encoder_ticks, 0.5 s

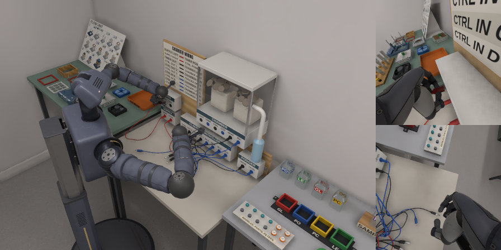R joints 112 63 -106 132 -88 83 -16, 411 -202 1031, 18 60 -78, 0 -79 -61, 9, tips 18 30 106, 18 64 108, 7 43 74, -10 40 66, -22 39 60. L joints 100 51 -118 95 -119 94 -19, 567 413 949, 34 11 -93, 29 -96 0, 0, tips 17 -36 105, 19 -57 107, 6 -45 63, -11 -43 55, -22 -42 50. Torso joints 703. Base. Camera -144 -1208 2133, 39 69 -61, 88 -48 1
3325,2767,837,3549,1051,2989,1865,9,18,30,106,18,64,108,7,43,74,-10,40,66,-22,39,60,3182,2624,705,3127,691,3123,1827,0,17,-36,105,19,-57,107,6,-45,63,-11,-43,55,-22,-42,50,703,0,0,2048

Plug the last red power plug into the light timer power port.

3324,2763,837,3542,1052,2989,1862,9,17,30,106,17,64,108,7,43,74,-10,40,66,-21,39,59,3186,2615,702,3109,696,3115,1819,0,22,-61,87,25,-34,90,6,-45,63,-11,-43,55,-22,-42,50,702,0,0,2048
